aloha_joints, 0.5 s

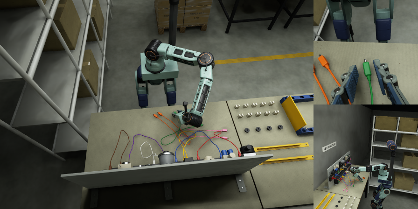R joints -59 78 -69 90 49 100 137, 380 115 39, -61 -21 -76, -34 94 1, 34. Torso joints 376. Base. Camera 993 -42 1164, -53 2 -85, 9 100 -3
[-1.036, 1.355, -1.209, 1.567, 0.857, 1.738, 2.395, 0.25, 0.376, 0.000, 0.000, 0.000]

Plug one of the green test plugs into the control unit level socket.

[-1.030, 1.371, -1.192, 1.566, 0.873, 1.719, 2.401, 0.25, 0.376, 0.000, 0.000, 0.000]
